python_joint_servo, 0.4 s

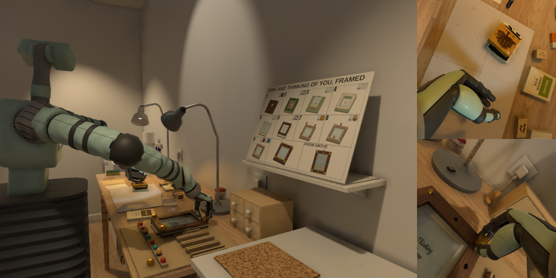R joints 64 55 -80 81 56 -46 72, 591 -254 49, -1 0 -100, 100 7 -1, 15, tips 12 24 104, 18 51 106, 3 51 105. L joints 62 67 -87 129 54 -88 -86, 447 241 112, 90 -15 -42, 33 -41 85, 13, tips 10 -16 105, 17 -43 105, 3 -42 105. Torso joints 269. Base. Camera 198 -1168 445, 41 91 -9, 91 -41 -1
right.servo_j([1.110, 0.952, -1.400, 1.420, 0.982, -0.805, 1.259])
right.gripper.move(0.015)
right.move_thumb(0.012, 0.024, 0.104)
right.move_index(0.018, 0.051, 0.106)
right.move_middle(0.003, 0.051, 0.105)
left.servo_j([1.078, 1.173, -1.518, 2.245, 0.942, -1.542, -1.497])
left.gripper.move(0.013)
left.move_thumb(0.010, -0.016, 0.105)
left.move_index(0.017, -0.043, 0.105)
left.move_middle(0.003, -0.042, 0.105)
torso.move(0.269)
base.move(0.000, 0.000, 0.000)

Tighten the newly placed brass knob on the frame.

right.servo_j([1.107, 0.747, -1.293, 1.324, 1.073, -1.566, 2.231])
right.gripper.move(0.000)
right.move_thumb(0.014, 0.040, 0.100)
right.move_index(0.017, 0.039, 0.102)
right.move_middle(0.003, 0.044, 0.103)
left.servo_j([1.077, 1.173, -1.518, 2.244, 0.942, -1.541, -1.497])
left.move_index(0.017, -0.042, 0.105)
left.move_middle(0.003, -0.041, 0.105)
